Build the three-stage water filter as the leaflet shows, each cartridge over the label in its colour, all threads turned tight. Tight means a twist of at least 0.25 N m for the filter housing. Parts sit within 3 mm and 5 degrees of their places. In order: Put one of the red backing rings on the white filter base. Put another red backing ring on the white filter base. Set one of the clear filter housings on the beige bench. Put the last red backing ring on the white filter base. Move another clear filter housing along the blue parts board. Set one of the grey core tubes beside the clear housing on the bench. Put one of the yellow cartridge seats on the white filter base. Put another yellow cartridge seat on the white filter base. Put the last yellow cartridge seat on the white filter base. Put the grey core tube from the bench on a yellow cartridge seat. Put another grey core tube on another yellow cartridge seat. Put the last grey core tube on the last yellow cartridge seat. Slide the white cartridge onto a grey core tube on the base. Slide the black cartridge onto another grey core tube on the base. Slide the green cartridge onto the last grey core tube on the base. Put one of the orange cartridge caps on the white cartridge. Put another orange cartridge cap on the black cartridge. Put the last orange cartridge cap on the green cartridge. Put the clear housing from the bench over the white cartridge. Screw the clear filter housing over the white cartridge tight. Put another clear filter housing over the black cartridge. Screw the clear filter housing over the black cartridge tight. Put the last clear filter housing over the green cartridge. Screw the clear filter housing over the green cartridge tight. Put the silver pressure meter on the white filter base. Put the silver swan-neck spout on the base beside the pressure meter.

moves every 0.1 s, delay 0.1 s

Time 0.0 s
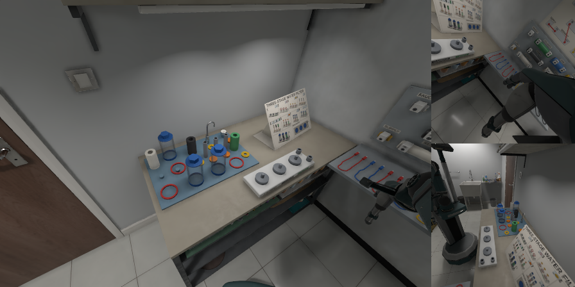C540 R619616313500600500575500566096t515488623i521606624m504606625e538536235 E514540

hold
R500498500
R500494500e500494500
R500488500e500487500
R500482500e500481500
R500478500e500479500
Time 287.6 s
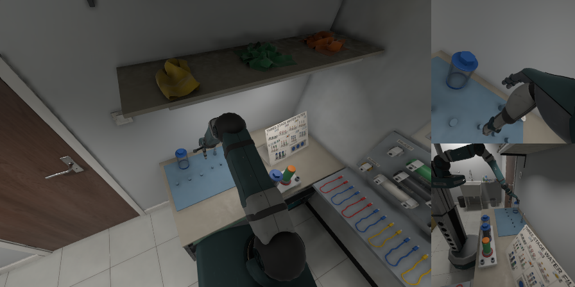C549 R476713422498600499468500595096t515490624i524603625m506604626e510593344 E490549

R445502511501491500500
R445502510501491499500
R446504509501492499500
R452511508501493500500
R461517506501494500500
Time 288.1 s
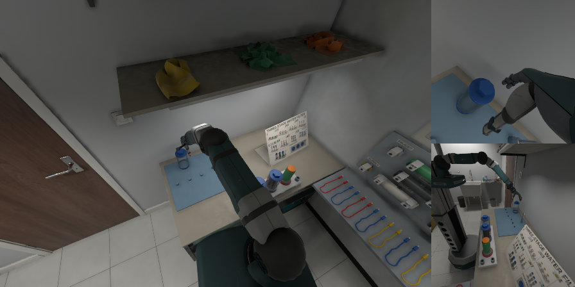C549 R449716427500600500453500589096t515490624i524603625m506604626e498609342 E490549

R475519503
R488515502
R496508500
hold
R500500500500499500500
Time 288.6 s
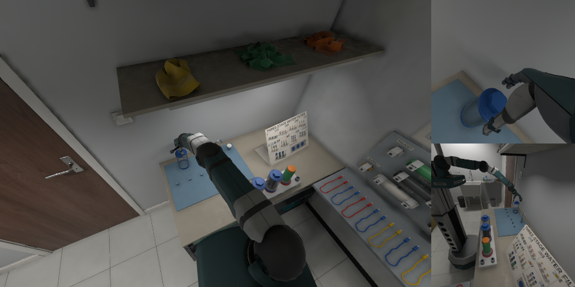C549 R442722428500600500451500587096t515490624i524603625m506604626e496621341 E490549

hold
R500500500500500500500
hold
hold
R501504500
R501508500
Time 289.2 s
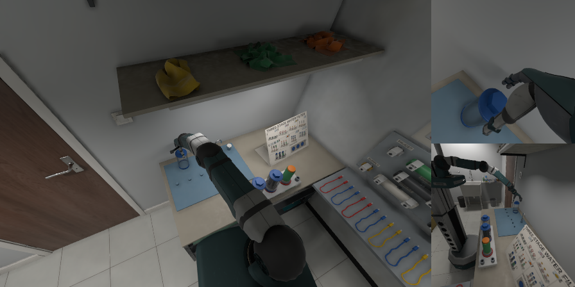C549 R442723428500600500450500587096t515490624i524603625m506604626e496622341 E490549

R501511500
R500511500
R500511500
R500510500
R501508500
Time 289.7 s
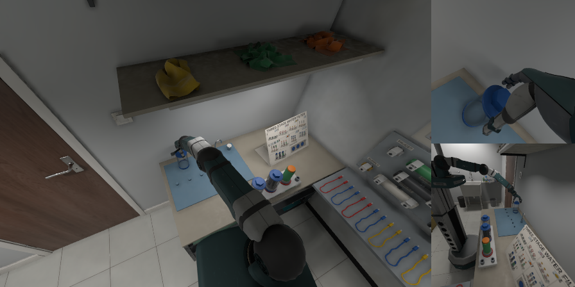C549 R442729428500600500450500587096t515490624i524603625m506604626e496629340 E490549

R500505500
R500503500
R500501500
hold
hold
hold
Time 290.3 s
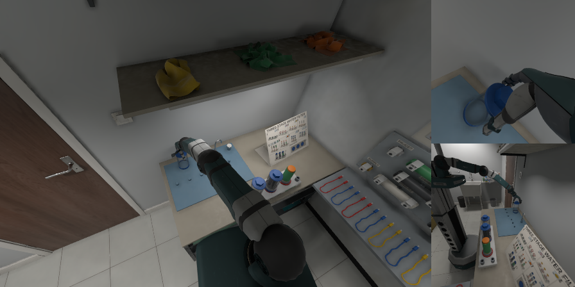C549 R442730428500600500450500587096t515490624i524603625m506604626e496631340 E490549

hold
hold
hold
R500499499
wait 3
Rt501515501i500486501m500489500
hold
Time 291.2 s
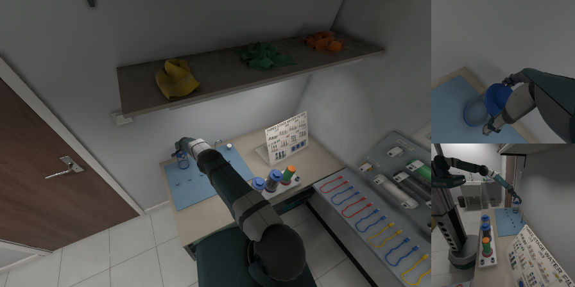C549 R442730428500600500450500587093t515493624i524600625m506602626e496630340 E490549

Rt500513500i500488500m500489500
Rt500506500i500500499m500488500
Rt500497500i499504500m500493500
Rt501514501i499495501m500496500
Rt501529499i499488501m500491499
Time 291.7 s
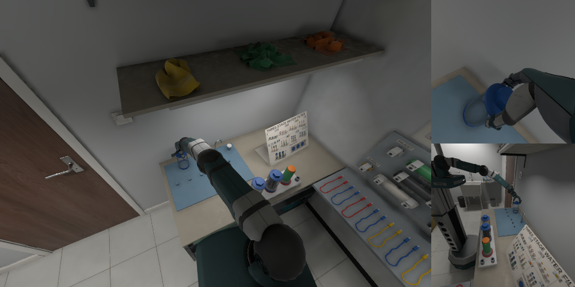C549 R442730428500600500450500587077t516500624i524594626m506590626e496630340 E490549

Rt502540495i499481500m500487498
Rt501536495m500484498
hold
Rm500483498
Rt502533496
hold
R505492501
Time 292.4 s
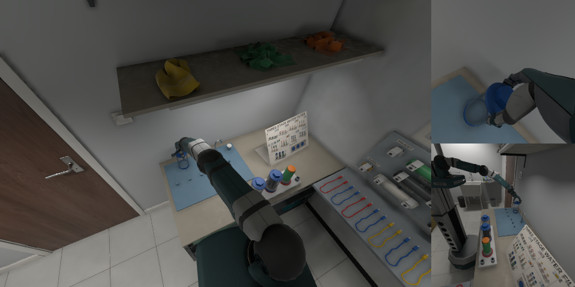C549 R442730428500600500450500587072t515505625i524592626m506592626e496630340 E490549

R515478500500502500500
R529470499500504500500
R544473497500506500500
R554479497500507500500
R556482496500508500500
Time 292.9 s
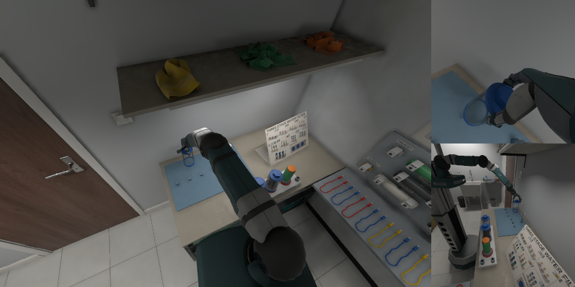C549 R459719427500600501458499591072t515505625i524592626m506592626e502606344 E490549

R556483496499508500500
R557483495499508499500
R557483495499508499500
R557483495500509500500
R557483495500509500500
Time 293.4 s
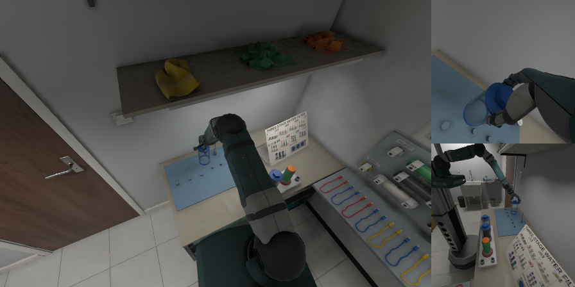C549 R488710424500600501472499596072t515505625i524592626m506592626e515589344 E490549

R557483494499509500500
R557483493499509500500
R557483492500509500500
R557484491500510500500
R556483491499510500500
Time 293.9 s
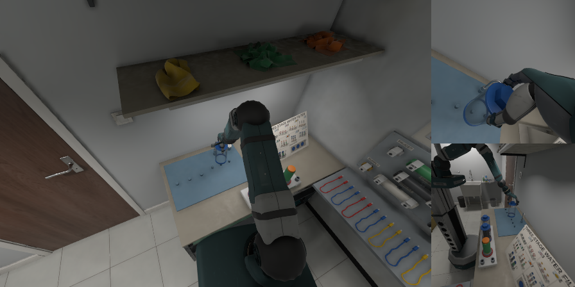C549 R517701420499600501489499599072t515505625i524592626m506592626e530576342 E490549

R556483491499510499500
R557483490500510499500t503533496i498482500
R557484489500510500500
R556483489499511500500
R556483488499511500500
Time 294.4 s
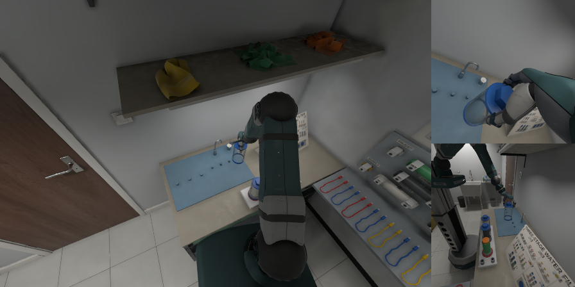C549 R545693414499600500508500600072t516505625i524592626m506592626e543567336 E490549

R556483487500511499500
R556483486500510499500
R556482487500511499500
R556483486500511500500
R556484485500511500500
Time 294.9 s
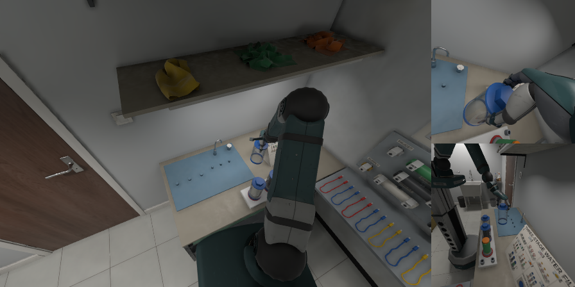C549 R574684407500600500528500596072t516505625i524592626m506592626e556560329 E490549

R556487484500511500500
R557491483500511500500
R557495483500511500500
R558499483499511500500
R555502483500510500500
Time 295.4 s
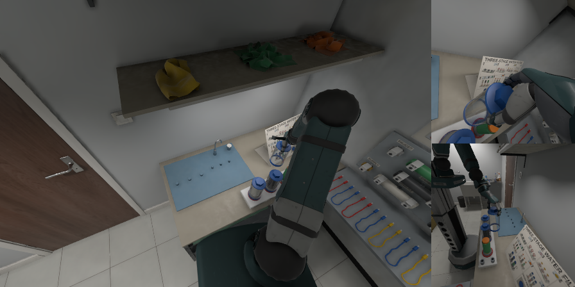C549 R603680399499600500547500588072t516505625i524592626m506592626e567559323 E490549

R551503483500510499500
R541505485500508499500
R528506489500505500500
R515505494
R506503497
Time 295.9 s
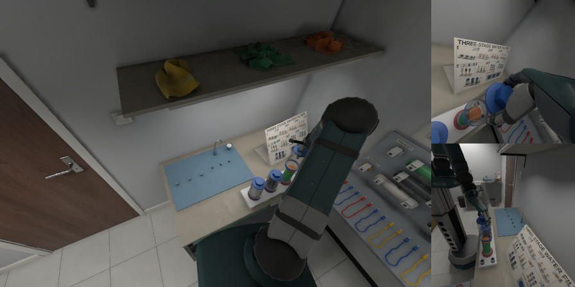C549 R621683393500600500557500582072t516505625i524592626m506592626e576562321 E490549

R502500499500500499500
hold
Rt501533496
hold
hold
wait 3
